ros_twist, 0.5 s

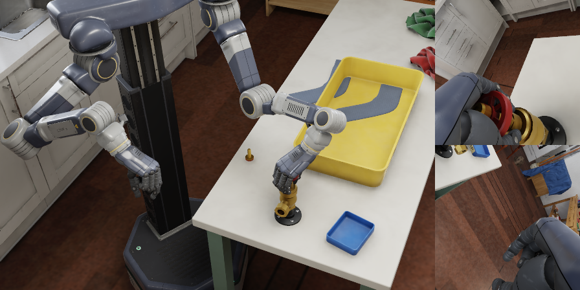R 444 -278 279, 24 -24 -94, 71 71 0, 14, tips 15 26 125, 15 67 125, 6 44 74, -10 40 66, -21 39 60. L 536 128 144, -1 0 -100, 20 98 0, 21, tips 16 -31 122, 21 -68 125, 4 -66 124, -13 -67 122, -28 -68 109. Base. Camera 1481 -634 1405, -65 36 -67, 54 84 -7

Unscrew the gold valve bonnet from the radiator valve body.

right_twist: {linear: {x: -0.001, y: 0.000, z: 0.000}, angular: {x: 0.00, y: 0.00, z: 0.00}}
right_gripper: {position: 0.014}
right_thumb: {thumb_x: 0.000, thumb_y: 0.000, thumb_z: 0.000}
right_index: {index_x: 0.000, index_y: 0.000, index_z: 0.000}
right_middle: {middle_x: 0.000, middle_y: 0.000, middle_z: 0.000}
right_ring: {ring_x: 0.000, ring_y: 0.000, ring_z: 0.000}
right_little: {little_x: 0.000, little_y: 0.000, little_z: 0.000}
left_twist: {linear: {x: -0.004, y: -0.004, z: 0.000}, angular: {x: 0.01, y: 0.00, z: 2.00}}
left_gripper: {position: 0.005}
left_thumb: {thumb_x: -0.002, thumb_y: 0.014, thumb_z: 0.013}
left_index: {index_x: 0.001, index_y: -0.013, index_z: 0.007}
left_middle: {middle_x: -0.001, middle_y: -0.003, middle_z: 0.001}
left_ring: {ring_x: 0.000, ring_y: 0.000, ring_z: 0.000}
left_little: {little_x: 0.000, little_y: 0.000, little_z: 0.000}
cmd_vel: {linear: {x: 0.000, y: 0.000}, angular: {z: 0.000}}
